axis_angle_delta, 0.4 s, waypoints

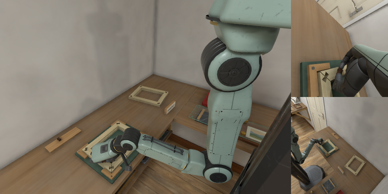R 446 203 41, 34 -20 -92, 62 78 6, 7, tips 23 37 129, 24 72 131, 8 53 81, -13 49 72. Base. Camera -26 414 720, 57 -62 -54, -73 -68 1

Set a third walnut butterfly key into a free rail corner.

position: 0.0 0.0 -0.3; rotation: 0.91 0.10 0.40 0.2; gripper: 0.3; thumb: 0.0 0.3 -0.1; index: 0.0 -0.4 -0.2; middle: 0.0 0.0 0.1; ring: 0.0 0.0 0.0
base: 0.0 0.0 0.0
